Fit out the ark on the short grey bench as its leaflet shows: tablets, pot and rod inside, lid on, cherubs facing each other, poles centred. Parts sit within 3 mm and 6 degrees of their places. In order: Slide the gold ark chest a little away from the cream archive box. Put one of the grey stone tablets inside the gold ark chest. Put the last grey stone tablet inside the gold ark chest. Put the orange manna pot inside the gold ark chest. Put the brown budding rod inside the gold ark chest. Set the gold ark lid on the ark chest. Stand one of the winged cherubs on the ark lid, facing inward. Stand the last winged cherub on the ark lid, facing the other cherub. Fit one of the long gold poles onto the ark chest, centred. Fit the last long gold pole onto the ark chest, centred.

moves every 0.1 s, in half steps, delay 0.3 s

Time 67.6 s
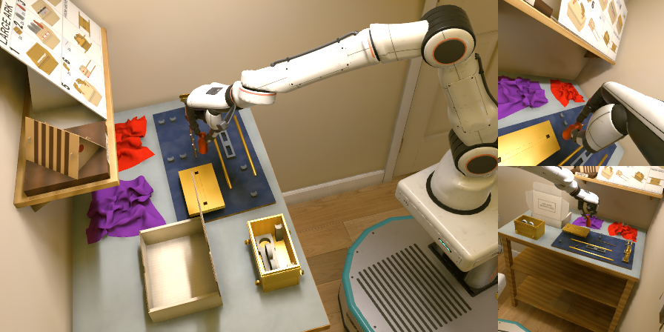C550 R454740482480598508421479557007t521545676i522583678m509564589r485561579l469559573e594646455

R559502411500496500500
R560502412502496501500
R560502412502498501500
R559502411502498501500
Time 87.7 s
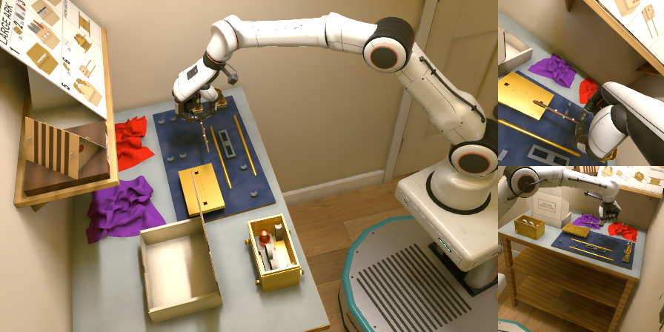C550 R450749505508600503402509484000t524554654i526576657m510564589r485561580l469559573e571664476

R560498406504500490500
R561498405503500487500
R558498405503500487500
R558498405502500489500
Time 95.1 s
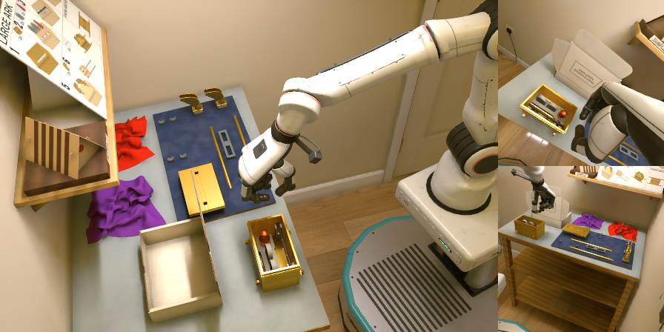C550 R499741430522597504405523479003t524549655i525585657m509562605r486557594l470555584e614641452

Rt500499502i500502503m500500502
Rt500489511i498515514m499501516
Rt499470521i501537522m498515545
Rt500452520i506553516m497553565
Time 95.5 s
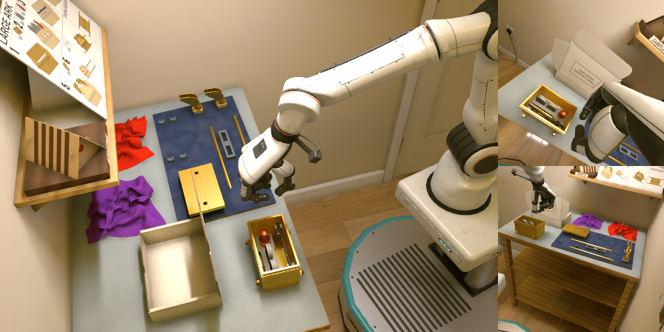C550 R499742430523597504405523479004t524548655i525585657m509561605r486557594l470555584e613641452

Rt500449509i505543505m501584553
Rt498466499i508525498
Rt498484497i505510498m502534503
Rt498494498m501511499
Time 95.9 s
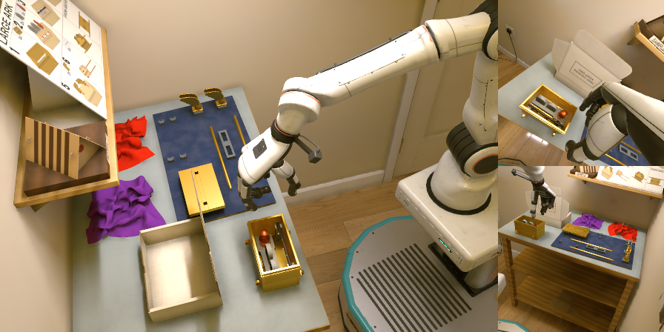C550 R499742430523597504405523479102t524501678i529639679m506610674r486557594l470555584e613641452

hold
hold
hold
hold
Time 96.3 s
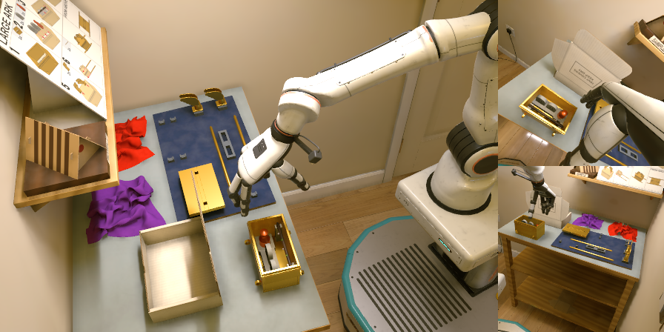C550 R499742430523597504405523479136t522484675i534649677m509648678r486557594l470555584e613641452

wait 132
R500498506t500503501i500498501m500499500
R493498526499498504500t500512502i500492501m500493500
R487498552498498509500t500511502i500491501m500488500
R481498576497498516500t500508501i500490500m500494500
R477498591497498524500t500503500m500494500
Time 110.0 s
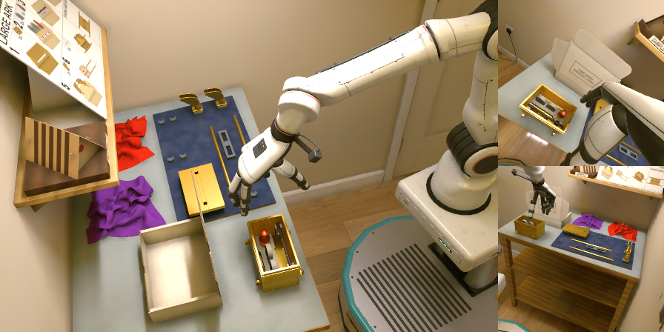C550 R498742432521598504405522478136t522488676i534646678m509647678r486557594l470555584e613641452

R477498599498498527500t500509501i500502500m500495500r500500499l500500499
R474500597498498527500t500501500i500501500m500497501r500501500l500500501
R460500589497498521500i500499500l500500501
R442500576498498514500m500501500l500500501
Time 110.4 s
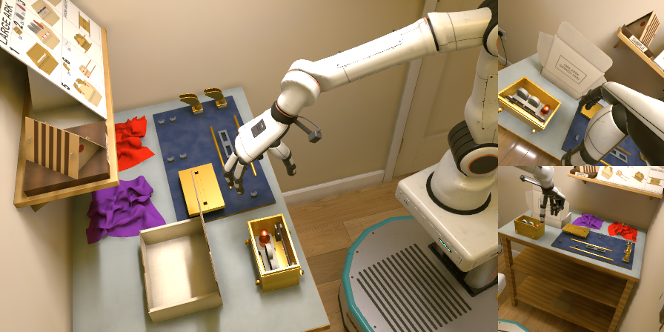C550 R493741450506600502403507476117t522498677i534637678m509637678r486557594l470555584e617641454

R420502553500498503500
R407502525500498494500r500499500
R401510504501498490500
R407520494502498491500
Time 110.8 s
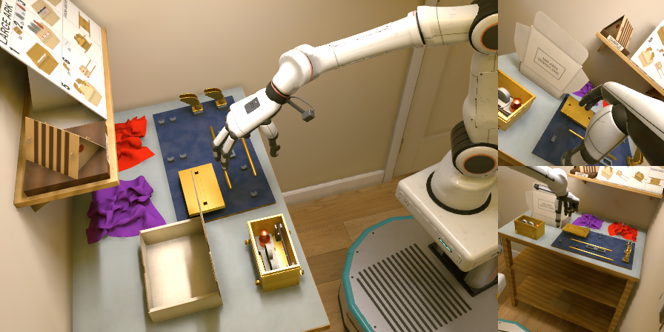C550 R480742466496600500403496474117t522497677i534636678m509636678r486558594l469555585e607643458

R420532492501500496500
R437542493500500500500
R453552493
R464554493500500506500
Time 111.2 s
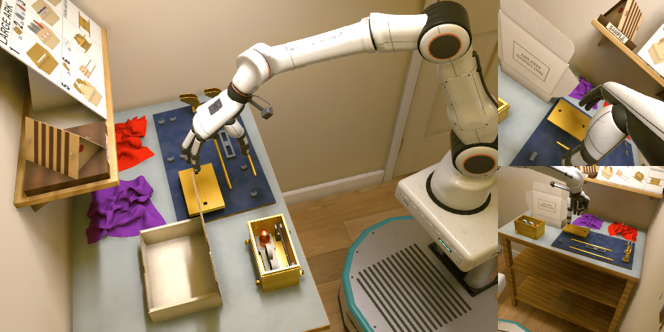C550 R460746466504600500404504473117t522497677i534636678m509636678r486557594l469555585e585651462

R471554494
R476554495499500504500
R477550496499500504500
R481542497500500506500
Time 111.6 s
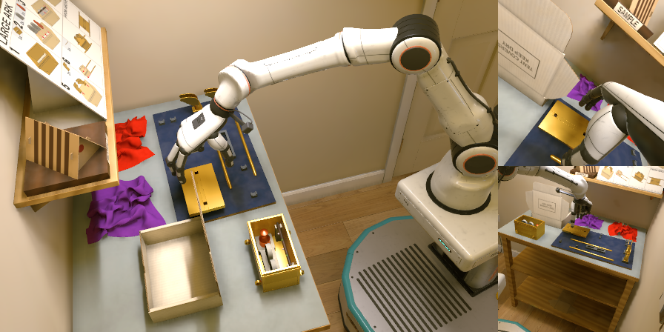C550 R451758466503600500404503472117t522497677i534636678m509636678r486557594l469555585e575658463

R491522495
hold
hold
hold
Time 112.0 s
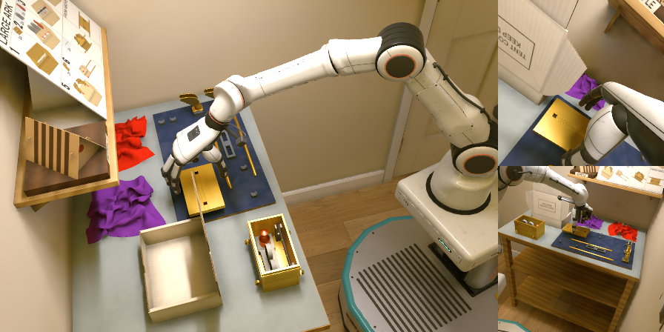C550 R446767466501600499404501472117t522497677i534636678m509636678r486557594l469555585e570662464

hold
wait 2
R503496497
hold
hold
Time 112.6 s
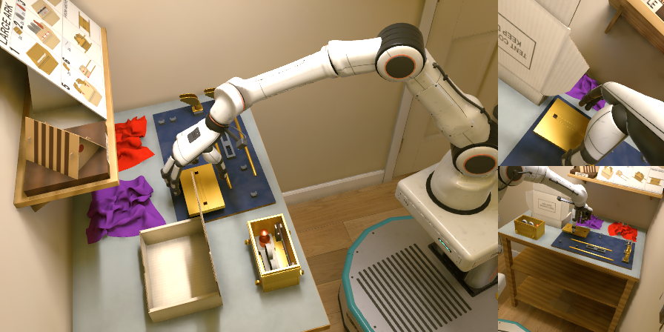C550 R446767465501600499404501472117t522497677i534636678m509636678r486557594l469555585e570662464

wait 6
R503510500
R503522500
R503528500
R503524500
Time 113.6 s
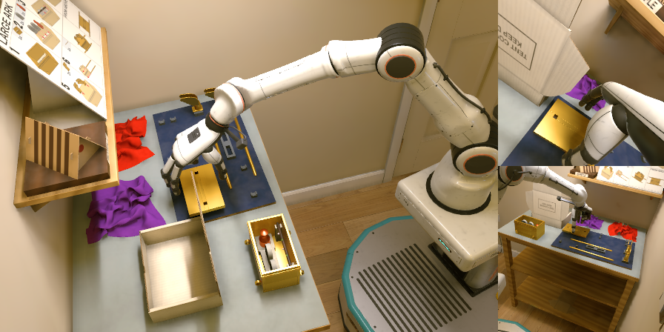C550 R446767465501600499404500472117t522497677i534636678m509636678r486557594l469555585e570662464

R503520500
R503512500
R503506500
hold
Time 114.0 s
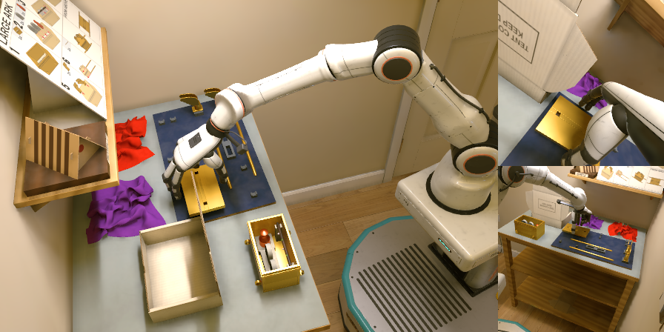C550 R446773465501600499404501472117t522497677i534636678m509636678r486557594l469555585e568663464

hold
hold
Rt500504500i500497500m500495500
hold
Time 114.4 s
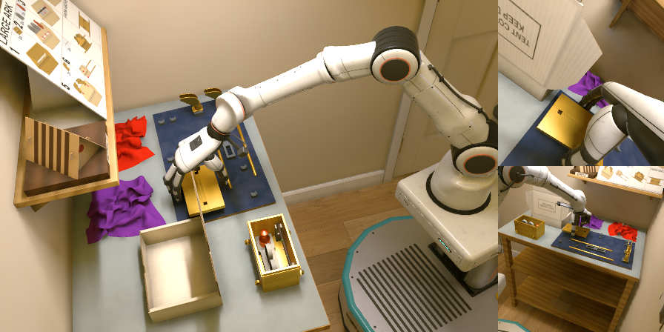C550 R447774465501600499404501472117t522497677i534636678m509636678r486557594l469555585e568664464

Ri500497500m500495500
Rt500503500i500497500m500495500
Rt500503500i500497500m500495500
Rt500503500i500497500m500495500
Rt500503500i500496500m501500500
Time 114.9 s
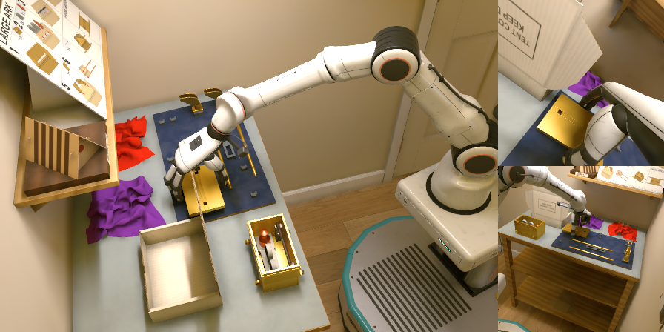C550 R447774465501600499404501472108t522502677i534632678m509630678r486557594l469555585e568664464

Rt500503500
Rt499498500i500496500m500501500
Rt499499500i500501500m499499500
Rt500505500i500498500m499496500r500501498l501500498
Rt500512500i500496500m500494500r500500496l501501496
Rt501516500i499493500m500492499r500500496
Rr500500496l501501496
Rt500515500i499492500m500491499r500500496l501501496
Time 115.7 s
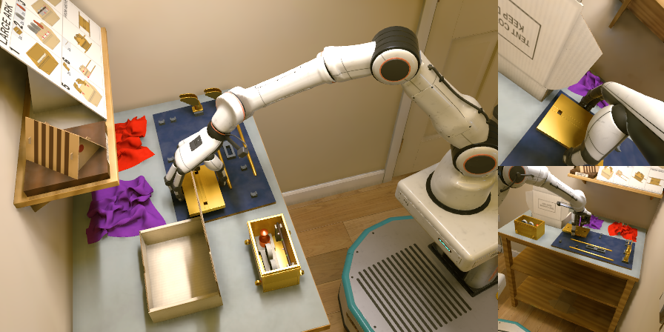C550 R447774465501600499404501472101t521505677i534628678m509627678r486557593l470555584e568664464

Ri500492500r500500496
Rr500501496l500501497
Rr500501496l500501497
hold
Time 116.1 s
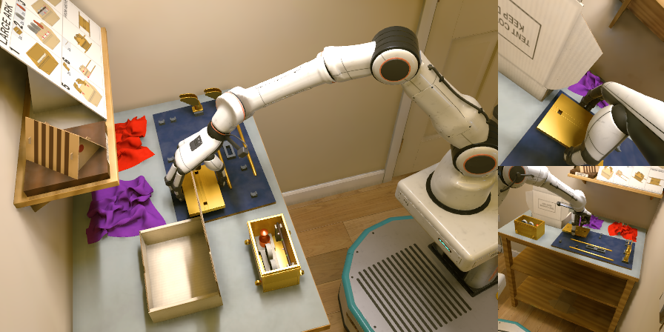C550 R447774465501600499404501472099t522506677i533626678m509626678r486557588l470557579e568664464

R506488502t500516500r499501496l500501497
R513474506
R528466514
R548468523r500502498l500501498
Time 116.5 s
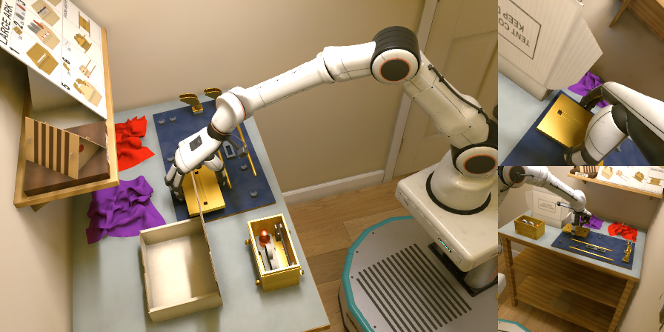C550 R447774465501600499404501472099t521506677i534626678m509626678r486558583l470558575e568663464

R560470528
R563460528
R556442514
R545420494
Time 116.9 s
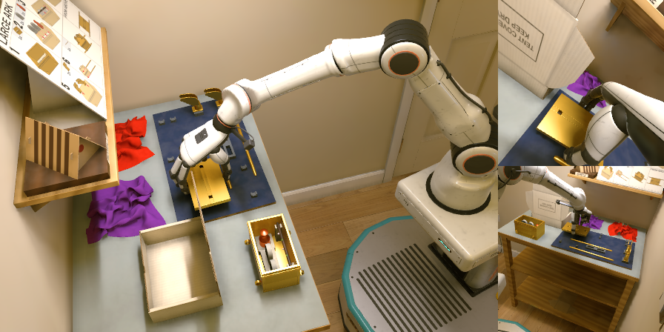C550 R454769469500600500404500473099t521506677i534626678m509626678r486559580l469559573e577657465

R543422469
R551444444500500497500
R563470427500502497500
R567486420500502497500
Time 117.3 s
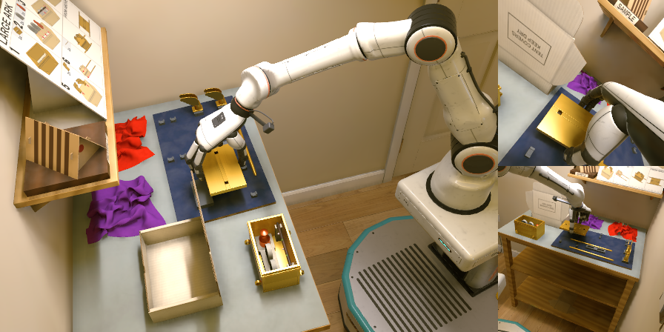C550 R464755470499600499404499473099t521506677i534626678m509626678r486560580l469560572e590649462

R566496417500502497500
R561498415
R554498410500502497500
R549498407
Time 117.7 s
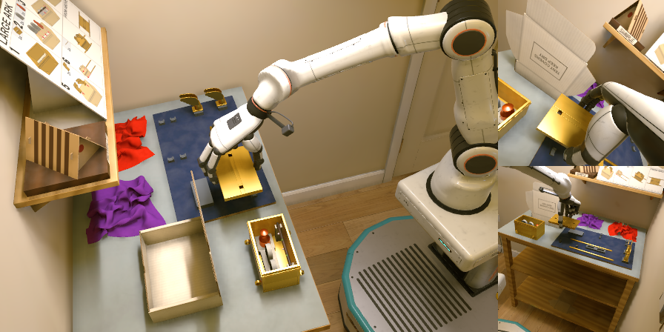C550 R478750455500600499403500474099t521506677i534626678m509626678r486560580l469560572e604643456

R544498406498502499500
R538496404498502499500
R534496403
R531496403498502499500
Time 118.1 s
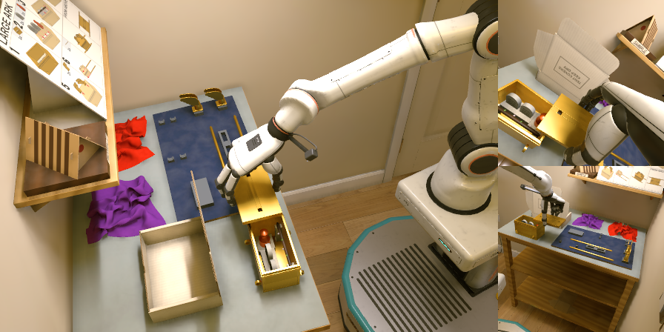C550 R489750435501600500403501476099t521506677i534626678m509626678r486560580l469560572e614641453

R527504417t502516500r499501499
R519514442
R511518469
R505510488
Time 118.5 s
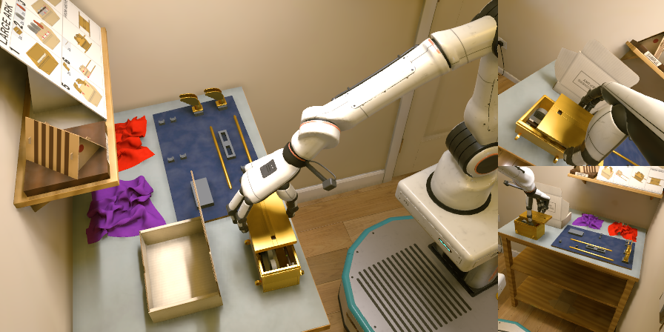C550 R496750415501600501402501478099t521506677i534626678m509626678r486560580l469560572e617641451

hold
hold
hold
hold
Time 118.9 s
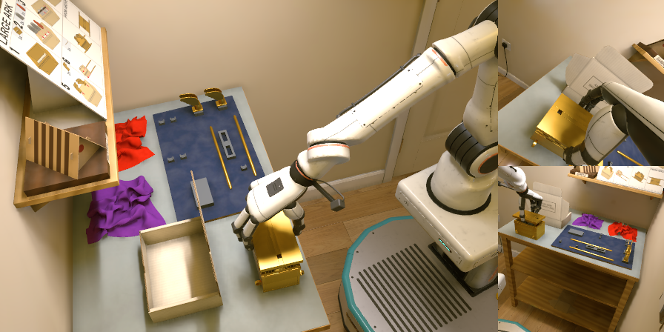C550 R498753409501600500402501478099t522506677i534626678m509626678r485561579l469560572e616641450

R502498504t499515500r500501500
hold
R500498503
hold
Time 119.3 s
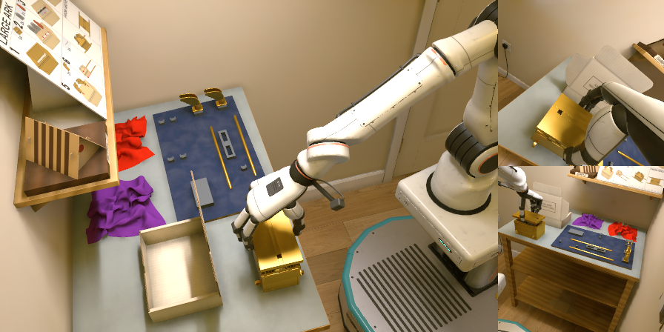C550 R498753409501600500402501478099t522506677i534626678m509626678r485561579l469560572e616641450

hold
R502498501
hold
hold
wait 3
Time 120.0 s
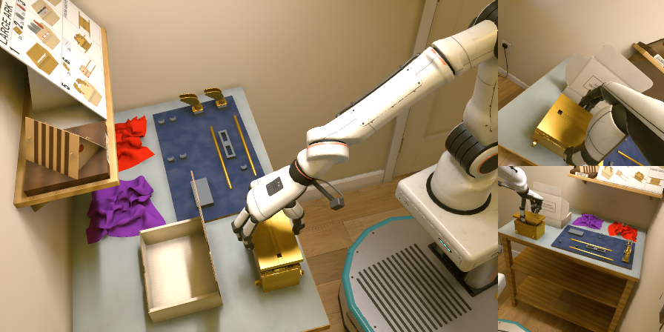C550 R498753409501600500402501478099t521506677i534626678m509626678r486561579l469560572e616641450

R501502498500502497500
R501508498498502493500
R501510498498502493500
R502510501
R502508501498500499500
R500506503
R497500503
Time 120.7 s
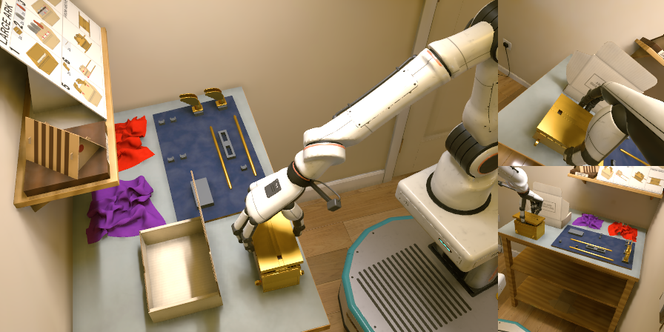C550 R498755409505600499402505479099t521506677i534626678m509626678r486561579l469560572e613641449

R497498503
R497498503502500501500
R499500502
R502502501500500503500
